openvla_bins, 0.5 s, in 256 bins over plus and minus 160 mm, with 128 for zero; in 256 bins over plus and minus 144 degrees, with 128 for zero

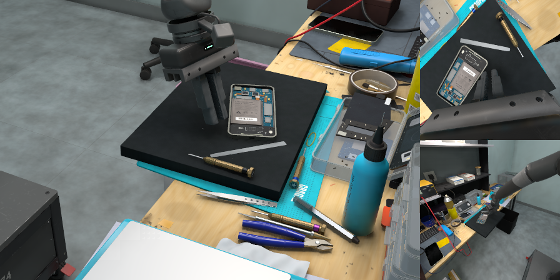R 8 -40 903, 24 90 36, -71 42 -56, 10. Camera 532, 4 -82 -57

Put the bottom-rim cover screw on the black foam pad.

170 132 120 139 149 150 20
